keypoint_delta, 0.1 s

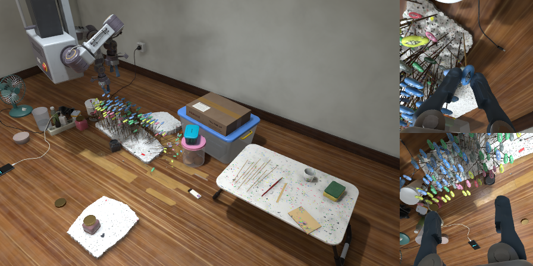R -518 813 1709, 0 100 0, 64 0 -77, 72. L -665 1070 1932, 15 99 -1, 36 -4 93, 13. Base. Camera 1306, 1 60 80, 100 -2 0

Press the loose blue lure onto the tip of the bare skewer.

R500500500 L500506500498500496502500504
